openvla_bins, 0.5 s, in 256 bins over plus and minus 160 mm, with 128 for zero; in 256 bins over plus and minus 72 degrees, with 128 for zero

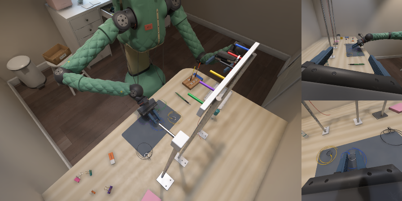R 36 115 870, 58 80 11, -72 58 -39, 23. L 382 -200 867, -77 57 -29, -61 -52 60, 110. Camera 1590, 0 -55 -83

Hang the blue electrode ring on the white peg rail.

142 73 48 110 134 116 0 128 128 128 128 128 128 255
